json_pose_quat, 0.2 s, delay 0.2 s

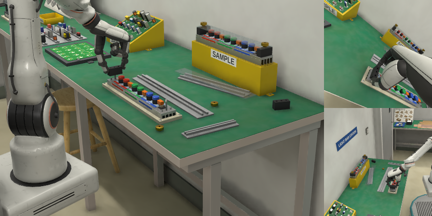R 549 240 78, 2 0 -100, 97 -25 2, 27, tips 21 34 177, 21 101 178, 9 64 89, -14 62 80, -31 59 72. Base. Camera -604 -1176 688, 64 66 -39, 71 -71 -3
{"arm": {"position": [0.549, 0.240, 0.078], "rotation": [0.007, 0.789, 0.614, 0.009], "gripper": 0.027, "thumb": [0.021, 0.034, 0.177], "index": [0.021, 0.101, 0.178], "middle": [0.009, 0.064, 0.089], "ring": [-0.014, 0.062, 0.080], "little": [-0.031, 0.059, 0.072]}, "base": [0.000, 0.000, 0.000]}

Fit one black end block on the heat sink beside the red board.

{"arm": {"position": [0.549, 0.240, 0.062], "rotation": [0.007, 0.789, 0.614, 0.010], "gripper": 0.012, "thumb": [0.023, 0.053, 0.172], "index": [0.024, 0.082, 0.174], "ring": [-0.014, 0.062, 0.079]}}
